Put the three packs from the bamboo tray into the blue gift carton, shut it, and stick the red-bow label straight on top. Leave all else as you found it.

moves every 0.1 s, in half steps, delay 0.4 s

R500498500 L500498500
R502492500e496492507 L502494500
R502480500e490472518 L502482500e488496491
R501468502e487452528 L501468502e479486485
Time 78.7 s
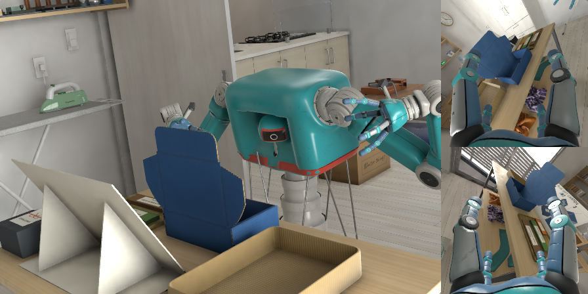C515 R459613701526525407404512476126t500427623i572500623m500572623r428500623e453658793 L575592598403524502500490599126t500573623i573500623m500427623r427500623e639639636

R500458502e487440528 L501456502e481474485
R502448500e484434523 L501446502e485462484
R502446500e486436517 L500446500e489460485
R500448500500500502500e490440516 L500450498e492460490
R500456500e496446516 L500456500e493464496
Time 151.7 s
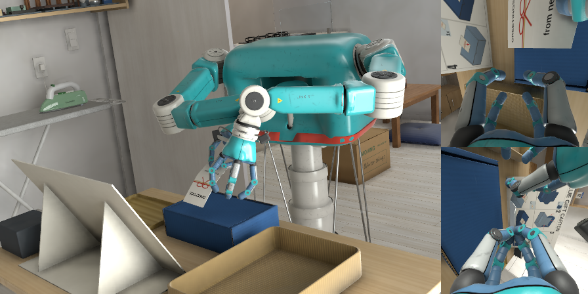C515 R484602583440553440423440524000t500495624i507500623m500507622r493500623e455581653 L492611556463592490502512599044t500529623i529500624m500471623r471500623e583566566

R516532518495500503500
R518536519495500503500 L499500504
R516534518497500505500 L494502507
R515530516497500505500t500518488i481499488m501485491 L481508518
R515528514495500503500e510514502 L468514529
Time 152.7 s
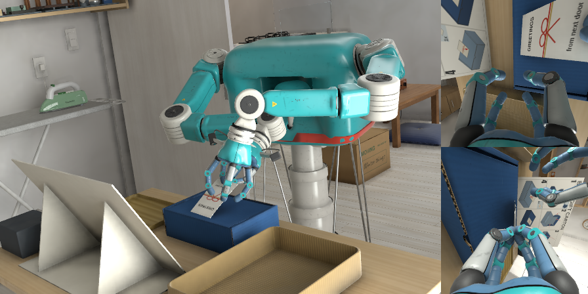C515 R490614588437547438427438527000t500495624i507500623m500507622r493500623e459589654 L489613558463592490502512599044t500529623i529500624m500471623r471500623e580568567

Ri481499488m501485491 L497498505
Ri482499488m501485491
R500498500i482499488m501485491
Ri482499488m501485491 L500498502499500498500
R498496500500498500500i482499488m501485491 L492502506495498495500
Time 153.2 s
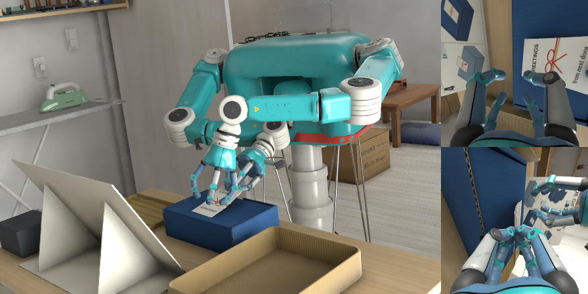C515 R492620591436544437428437528000t500495624i507500623m500507622r493500623e461592655 L480617566463592489501512599044t500529623i529500624m500471623r471500623e572570571

R498496501500496500500i482499489m501485491 L481508512494496492500
R496496501500494500500i482499488m502485491 L471514520490494491500
R496498501500494500500i482499488m502485491 L466518521486494488500
Ri482499488m502486491 L473518516488496489500
Ri482499488m502486491 L483516510493496494500
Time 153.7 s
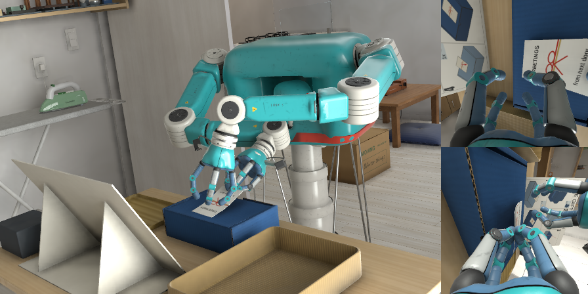C515 R492620591437544436428437528000t500495624i507500623m500507622r493500623e461592655 L480617566465593488501513599044t500529623i529500624m500471623r471500623e570569571

Rt501518487i482499488m502486491 L492516506
Ri482499488m502486491 L499514504
Ri482499488m502486491 L501512502
Rt501518488i482499489m502486492 L502508500
Rt501518488i482499489m502486492
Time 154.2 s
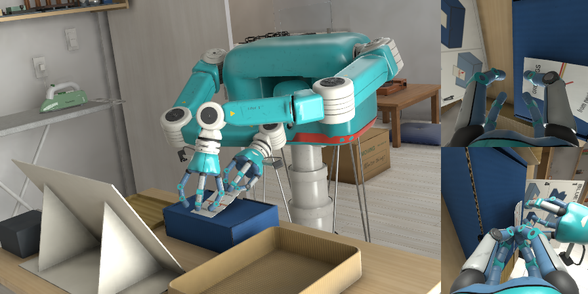C515 R491620591439544434427437525000t500495624i507500623m500507622r493500623e458591656 L472623570474594478498523597044t500529623i529500624m500471623r471500623e558569579

Rt501518488i482499489m502486492
Rm502486491
Rm502486491
Rm502486491
Rm502486491 L501504502
